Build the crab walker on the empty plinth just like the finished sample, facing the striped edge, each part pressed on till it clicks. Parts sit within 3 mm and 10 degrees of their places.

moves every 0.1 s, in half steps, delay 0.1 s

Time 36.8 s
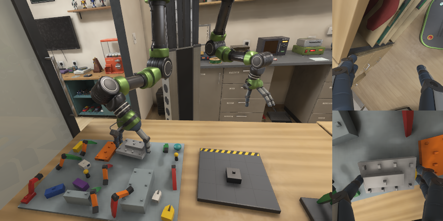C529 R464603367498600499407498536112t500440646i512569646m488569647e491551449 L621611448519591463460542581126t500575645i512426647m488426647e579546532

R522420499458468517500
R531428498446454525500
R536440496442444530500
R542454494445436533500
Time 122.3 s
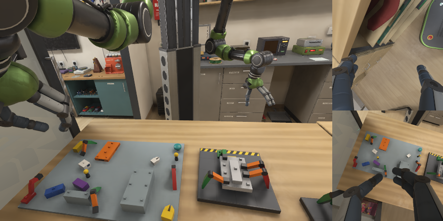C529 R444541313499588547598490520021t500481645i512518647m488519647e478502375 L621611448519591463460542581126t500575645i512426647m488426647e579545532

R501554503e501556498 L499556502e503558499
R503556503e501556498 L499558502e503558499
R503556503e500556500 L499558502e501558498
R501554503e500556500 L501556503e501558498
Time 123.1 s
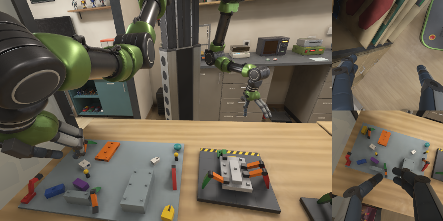C529 R444559313499588547598490520021t500481645i512518647m488519647e478520375 L621630448519591463460542581126t500575645i512426647m488426647e579563532

R501554503e501556498 L501556503e501558498
R501556503e501556498 L501556503e501558498
R501556503e501556498 L501558503e501558498
R501556503e501556498 L501558503e501558498
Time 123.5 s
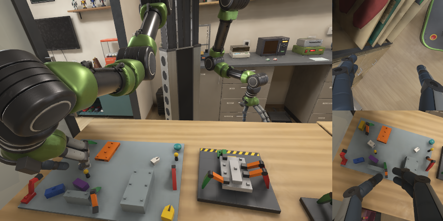C529 R444568313499588547598490520021t500481645i512518647m488519647e478529375 L621638448519591463460542581126t500575645i512426647m488426647e579572532

R501556503e500556500 L499558502e501558498
R501554503e501556498 L499556502e501558498
R501554503e500556500 L500556500e501558498
R501554503e500556500 L502556501e501558498
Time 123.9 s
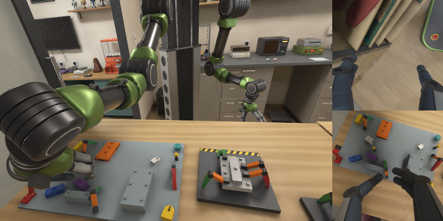C529 R444577313499588547598490520021t500481645i512518647m488519647e478538375 L621648448519591463460542581126t500575645i512426647m488426647e579581532

R501554503e500556500 L502556501e501558498
R501554503e500556500 L501556503e501558498
R501554503e500556500 L501556503e500558500
R501550503e500556500 L501554503e500558500
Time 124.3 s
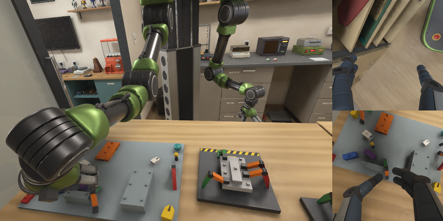C529 R444586313499588547598490520021t500481645i512518647m488519647e478547375 L621657448519591463460542581126t500575645i512426647m488426647e579590532

R501544503e501556498 L501548503e500558500
R501534503e501546498 L499538502e500550500
R501524503e501534498 L499526502e500536500
hold
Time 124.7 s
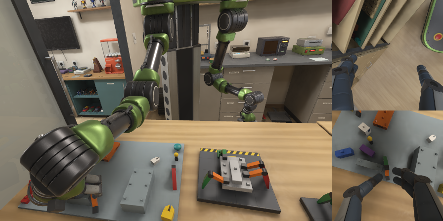C529 R444594313499588547598491520021t500481645i512518647m488519647e478556374 L621664448519591463460542581126t500575645i512426647m488426647e579599532

R500506504 L501508503
hold
hold
hold
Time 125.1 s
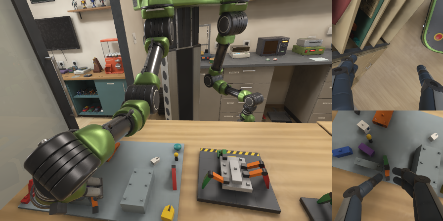C529 R444596313499588547598491520021t500481645i512518647m488519647e478558374 L621666448519591462460542581126t500575645i512426647m488426647e579601532

hold
R502508501
R503518499
R503518499
R502514501
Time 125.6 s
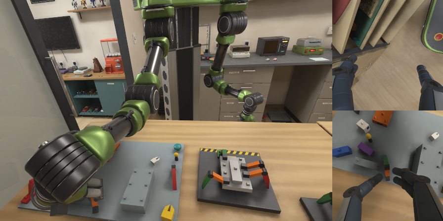C529 R444597313499588547598490520021t500481645i512518647m488519647e478558374 L621666448519591463460542581126t500575645i512426647m488426647e579601532

hold
R501502503
R501500503
hold
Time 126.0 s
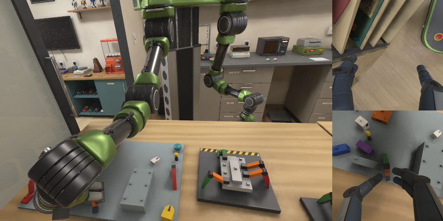C529 R444599312499588547598490520021t500481645i512518647m488519647e479558374 L621666448519591463460542581126t500575645i512426647m488426647e579601532

hold
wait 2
R501512503499500502500
R504528502
R504540502
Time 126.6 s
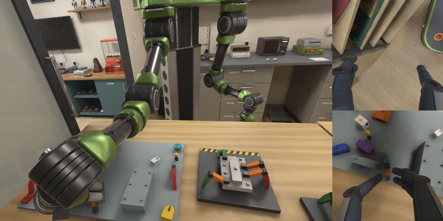C529 R444600312499589546598491520021t500481645i512518647m488519647e479558374 L621666448519591463460542581126t500575645i512426647m488426647e579601532

R504544502t500503501i500495500m500495500
R501536503498500499500t500504501m500494500
R501528503t500505500i500494500m500494500
R499516502t500506500i500494500m500494500
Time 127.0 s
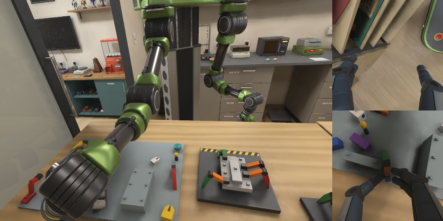C529 R445607312499588547598491520014t500483646i512515647m488515647e479559375 L621666448519591463460542581126t500575645i512426647m488426647e579601532

R501508503t500506500i500494500m500494500
Rt500502499i500498499m500498499
Rt500513493i500489494m500488494
Rt500526485i500479489m500479489
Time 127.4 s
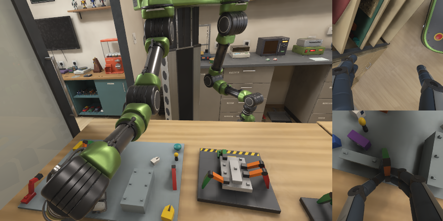C529 R445608312499589546598491520009t500486646i512512647m488513647e479559375 L621666448519591462460542581126t500575645i512426647m488426647e579601532

Rt500533478i500472485m500472485
R501500503
R501498503t500531480
R501494503t500530481
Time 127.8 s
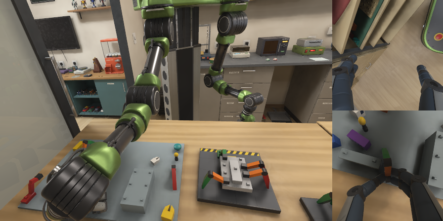C529 R445608312499589546598491520006t500489644i512512646m488512646e479559375 L621666448519591463460542581126t500575645i512426647m488426647e579601532

R501486503m500472485
R501472503
R500462504
R500466504
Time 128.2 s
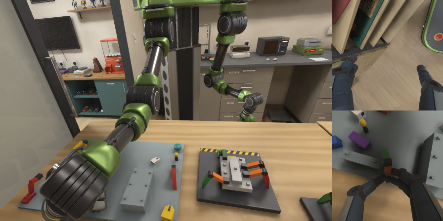C529 R445606312499589546598491520006t500489644i512512646m488512646e479559375 L621666448519591463460542581126t500575645i512426647m488426647e579601532

hold
hold
hold
hold
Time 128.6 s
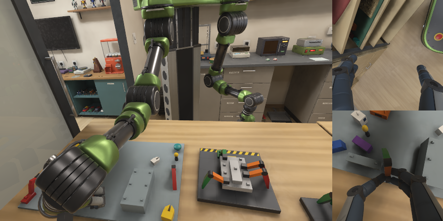C529 R445603312499589546598491520006t500489644i512512646m488512646e479559375 L621666448519591463460542581126t500575645i512426647m488426647e579601532

R501496503
R501490503e501492498 L499492502e501494498
R501478503e501480498 L499480502e501482498
R501462503e501464498 L499464502e501466498
R501446503e501450498 L502450501e501454498
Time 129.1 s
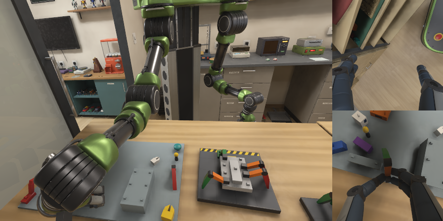C529 R445601312499589546598491520006t500489644i512512646m488512646e479558375 L621665448519591463460542581126t500575645i512426647m488426647e579600532

R501432503e501442498 L502436501e501446498
R501430503e501440498 L502432501e501444498
R501436503e501440498 L501438503e500444500
R501442503t500529482i500472484m500472484e501442498 L501442503e500444500
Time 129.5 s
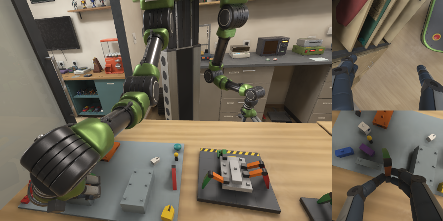C529 R445592312499589546598491520006t500489644i512512646m488512646e479551375 L621655448519591463460542581126t500575645i512426647m488426647e579593532

R501442503e501442498 L501444503e500444500
R501440503e501442498 L501444503e501444498
R501440503e500442500 L499444502e501444498
R501442503e500442500 L499444502e501444498
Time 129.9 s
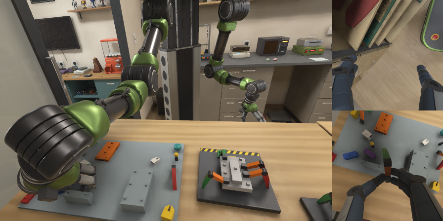C529 R445583312499589546598491520006t500489644i512512646m488512646e479542375 L621646448519591463460542581126t500575645i512426647m488426647e579584532

R500444504e500442500 L499446502e503444499
R500444504e500442500 L501444503e501444498
R500442504e500442500 L501444503e501444498
R501440503e501442498 L502442501e501444498
